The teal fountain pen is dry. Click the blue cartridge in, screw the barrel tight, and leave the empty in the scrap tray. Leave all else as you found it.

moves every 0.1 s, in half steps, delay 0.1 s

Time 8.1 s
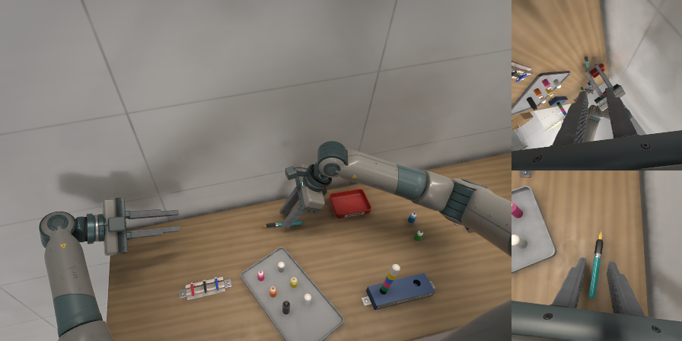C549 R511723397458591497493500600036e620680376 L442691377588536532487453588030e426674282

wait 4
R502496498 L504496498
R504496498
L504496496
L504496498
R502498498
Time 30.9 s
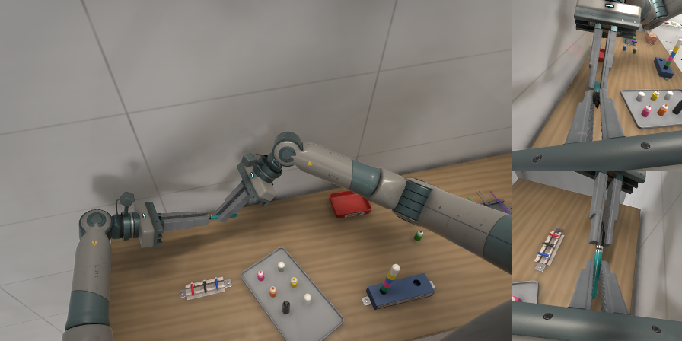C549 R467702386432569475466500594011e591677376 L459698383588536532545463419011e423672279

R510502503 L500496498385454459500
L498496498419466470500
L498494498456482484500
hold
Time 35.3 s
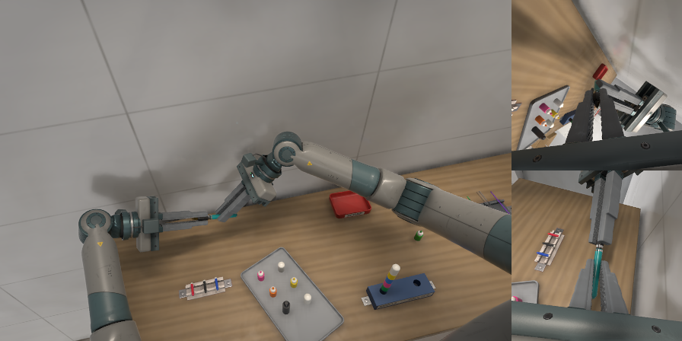C549 R467702386432569475466500594011e590677376 L459697383588536532498436577011e434683284

L502498500381450458500e494492503
L502498498381452458500
R504498498 L504498498379450456500
R504500500 L504498498379450456500
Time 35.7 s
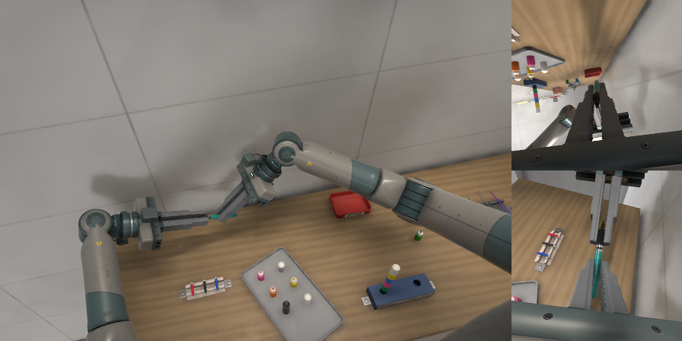C549 R467702386432569475466500594011e590677376 L459697383588536532464504593011e433682283

R506500499 L502498498379450456500
R508500501 L502496500379452458500e492490503
R508500501 L502496500381452458500
R508500501 L504496500381452456500
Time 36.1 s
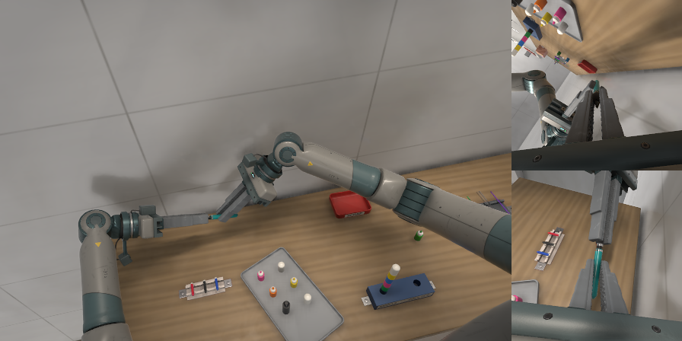C549 R467702386432569475466500594011e591677376 L459698383588536532452570553011e431680282

R508498501 L502498498385452459500
R506498499 L502498498419466470500
L502498498456482484500
hold
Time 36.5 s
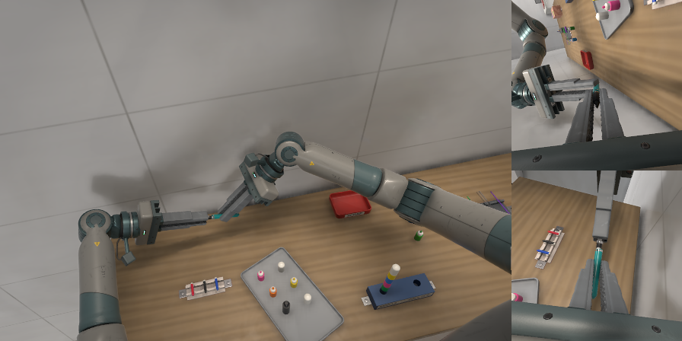C549 R468702386432569475466500594011e592677376 L459698383588536532465593493011e429679281

hold
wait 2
R508500499
R512502503
R525506508
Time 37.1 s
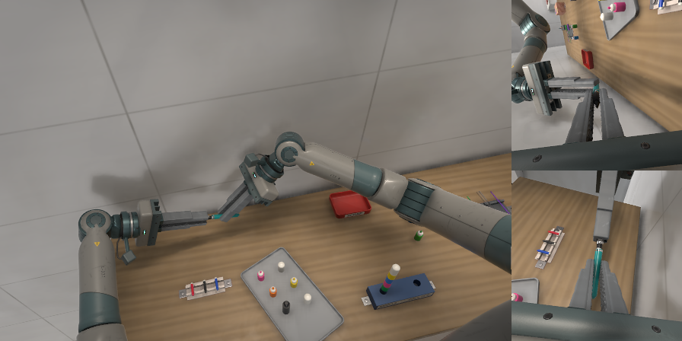C549 R468702386432569475466500594011e592677376 L459698383588536532466593489011e429678281

R535510510
R546516513
R554518515502500498500e536510498 L504496500494498499500
R562520514505500489500 L504496498460484486500
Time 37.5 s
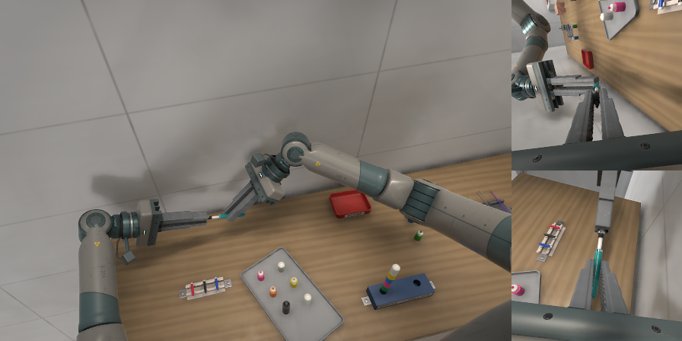C549 R473704388432569475466500594011e597679376 L459698383588536532466593489011e429679281

R567522511506500481500 L504498498423468474500
R575524506509500473500 L502498498396456462500
R579524504512500465500 L502498498385452457500e492490503
R578528500514500462500 L500498498381452456500
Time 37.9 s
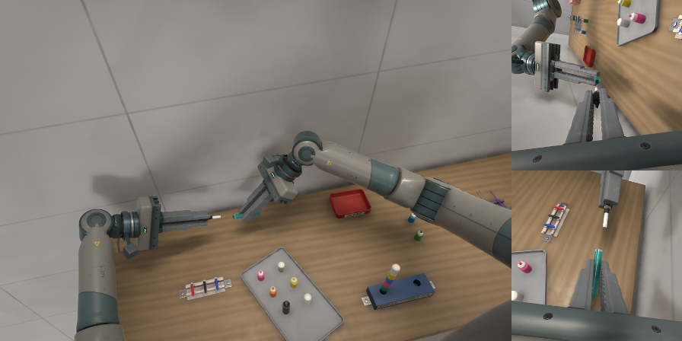C549 R484708390438576478466500594011e603678377 L459698383588536532482587453011e427677280

R572534501514500462500 L502498500381452456500
R556548500511500471500 L502498500379452458500
R540562500506500477500 L502498498379452458500
R522570498503500488500 L502496498379450458500
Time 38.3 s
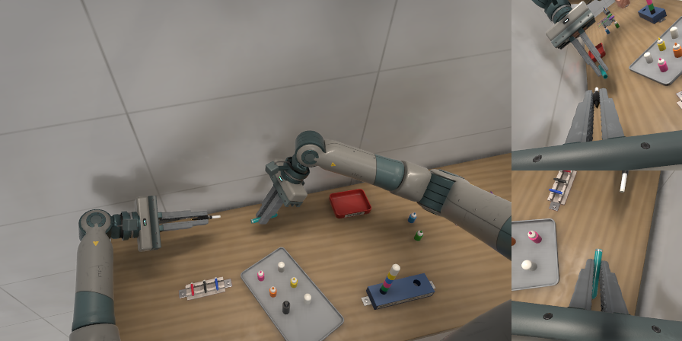C549 R495714391455588485466499594011e606674380 L459698383588536532519536409011e425675280

R512572499 L502496498381450456500e490486501
R506558497 L504498498381450456500
R504544500 L502498498379452456500
R502526500 L502498498379452456500
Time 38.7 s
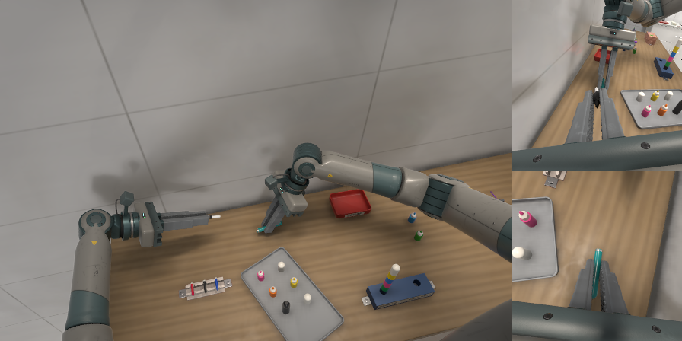C549 R498726391460591485466500594011e606677378 L459698383588536532545463419011e423672279

R502514500500500500515 L502496500385454459500
R502506498 L502498500419466472500
L502498498456482484500
hold
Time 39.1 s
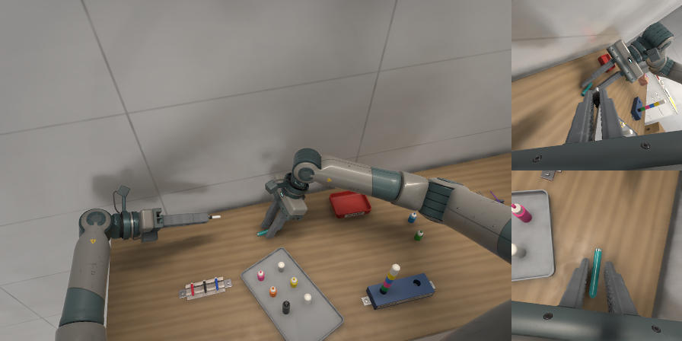C549 R498730391460591486466500594026e607678377 L459698383588536532545415472011e420669278

R502500498
hold
hold
R502492498
R502482498
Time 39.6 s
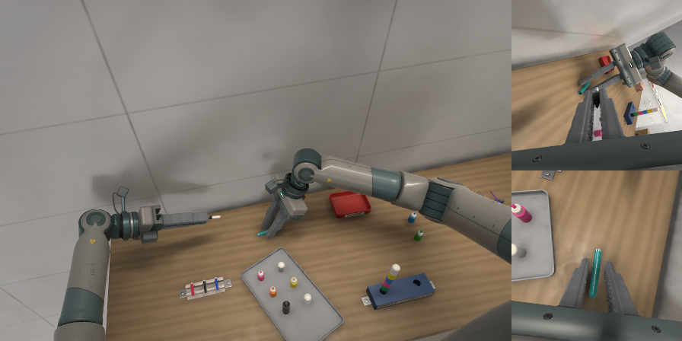C549 R498730391460591486466500594026e607678377 L459698383588536532543412479011e420668278

R502458500502500496500
R500434500505500491500e474470519
R492418499508500483500e447454528
R480412498509500475500e416440529
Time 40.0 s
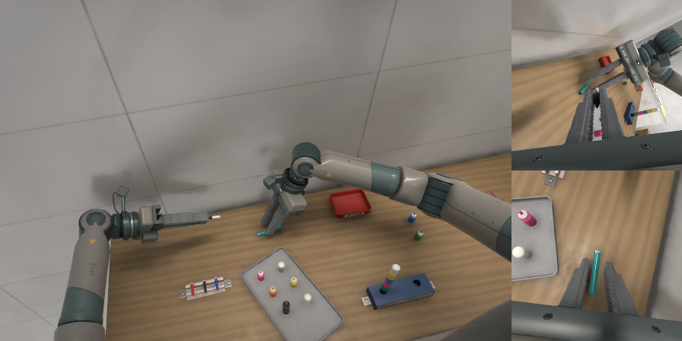C549 R498723391463592487466500594026e605676379 L459698383588536532543412479011e420668278

R457424496511500467500
R439438496514500460500
R423452492516500456500
R417458492516500456500
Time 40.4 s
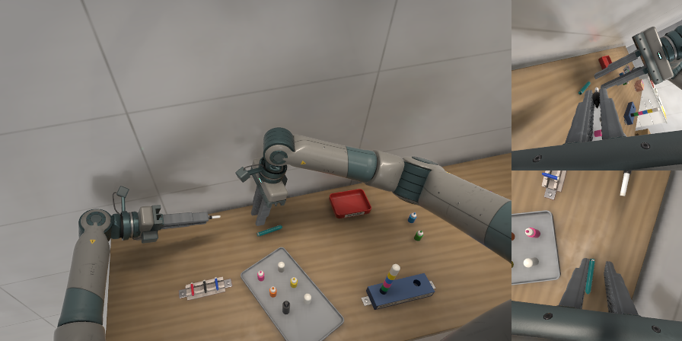C549 R490711390481598493466500594026e589665383 L459698383588536532543412479011e420668278

R419462490514500462500
R424464488513500471500
R434468487510500481500
R444472484507500489500
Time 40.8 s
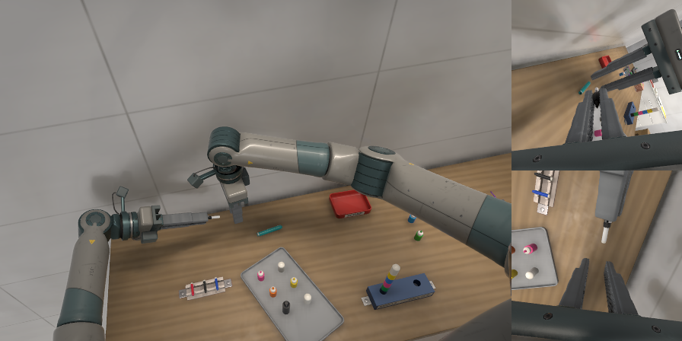C549 R476705389503600501466501594026e561651378 L459698383588536532543412479011e420668278

R454478485
R462482486e454462479
R471484489e466466485
R481488492
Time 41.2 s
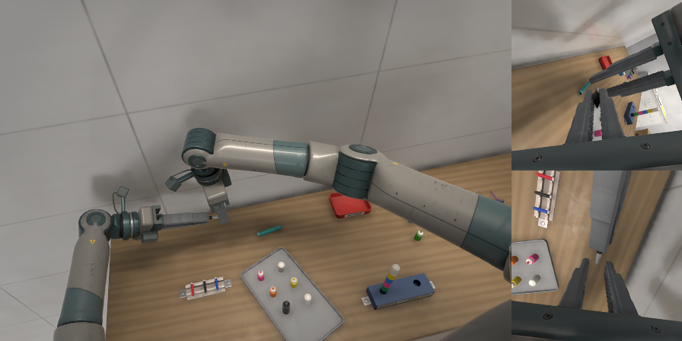C549 R468702386507600503466500594026e549643373 L459698383588536532543412479011e420668278

hold
hold
hold
R504498498500500500474
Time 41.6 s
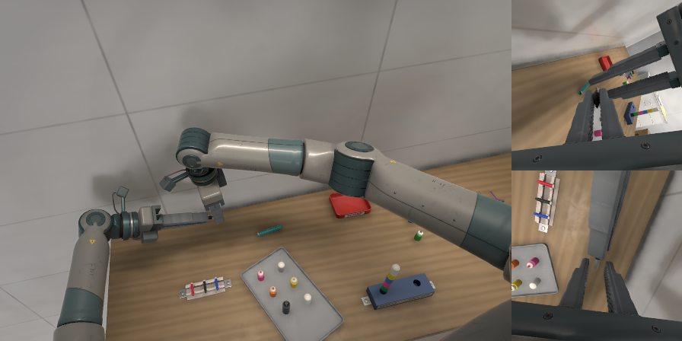C549 R466701386506600503466500594026e546640372 L459698383588536532543412479011e420668278

hold
hold
hold
hold
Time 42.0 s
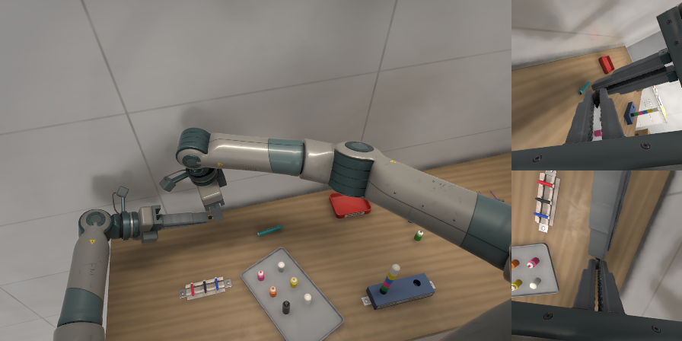C549 R466701386507600503466500594005e546640372 L459698383588536532543412479011e420668278

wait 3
R504498500
hold
hold
R506498499
R510500501
R516502502
R523506506
R529508509
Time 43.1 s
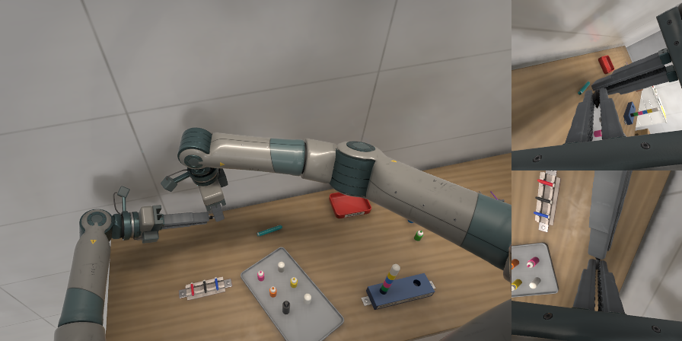C549 R467701386506600503466500594005e547641372 L459698383588535532543412479011e420669278

R537512512500500498500
R550514517502498496500
R556512516502492498500
R572508519506484495500
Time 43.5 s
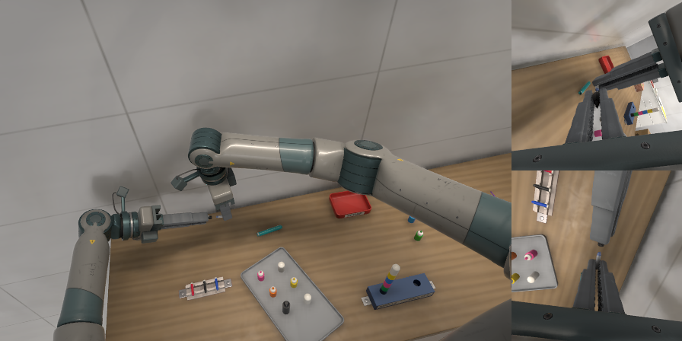C549 R472703388506600503465499594005e552643375 L459698383588536532543412479011e420668278

R593506525507476493500e577496548
R616506530509468491500e594488557
R628506535509462489500e607476559
R634506537509458489500e614472557
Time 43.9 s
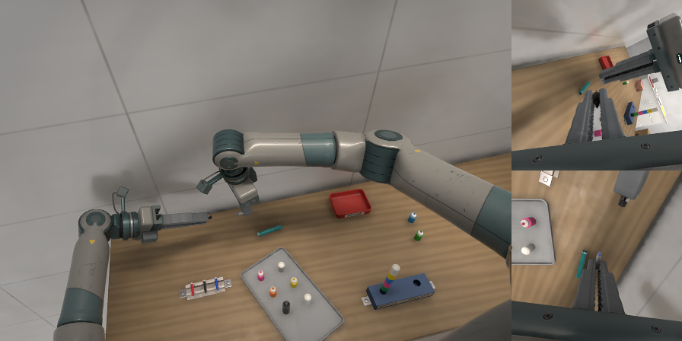C549 R488705392509599509452496588005e565644383 L459698383588536532543412479011e420669278

R637504538509458489500e616472550
R636506536511458489500
R637504538511458489500
R636506536511458487500
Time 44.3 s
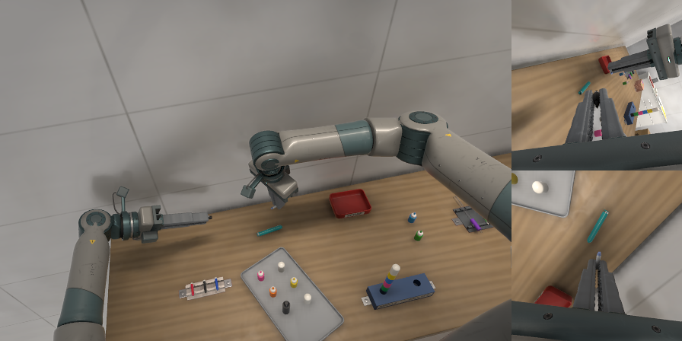C549 R510706399511598519431494573005e585639392 L459698383588536532543412479011e420668278

R636504536511458487500
R636506536511458487500
R635504538511458489500
R633506539513458489500
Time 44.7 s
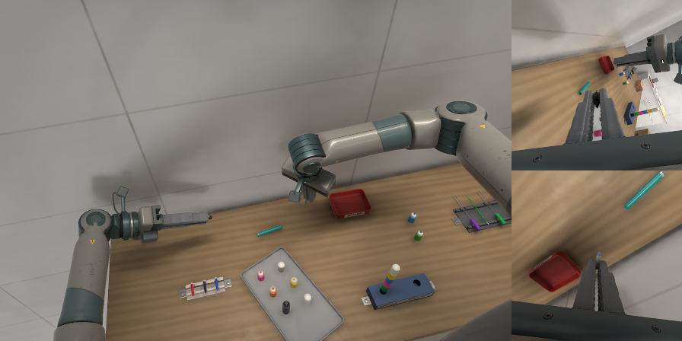C549 R533707406512595528415495553005e606637396 L459698383588536532543412479011e420668278

R632506537513460489500
R624514534511462489500
R614522531509466491500
R589536523507472493500
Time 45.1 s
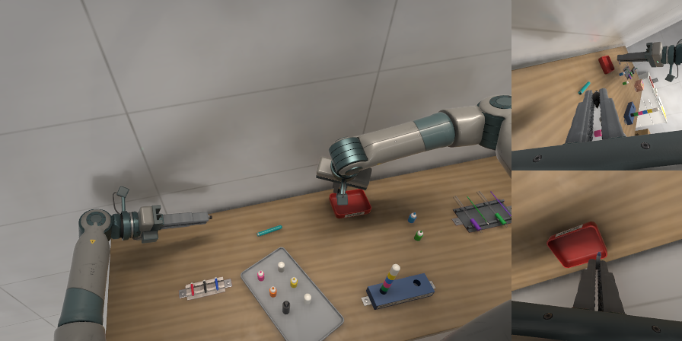C549 R554709412510592537405498531005e629634396 L459698383588536532543412479011e420668278

R564546516506480495500
R535548508504488496500
R517540504
R506524501
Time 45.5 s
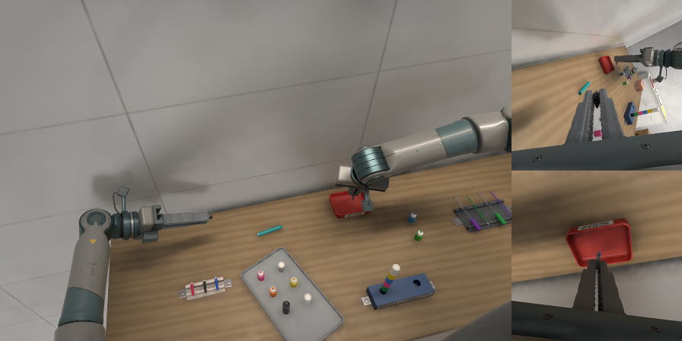C549 R565717415508591541402500520005e642635393 L459698383588536532543412479011e420668278

hold
hold
hold
R500498498
hold
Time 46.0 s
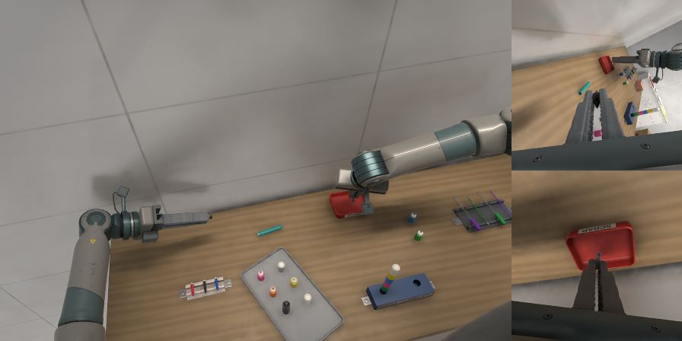C549 R565719415508591541402500520005e642637393 L459698383588536532543412479011e420668278

hold
hold
R498498498
hold
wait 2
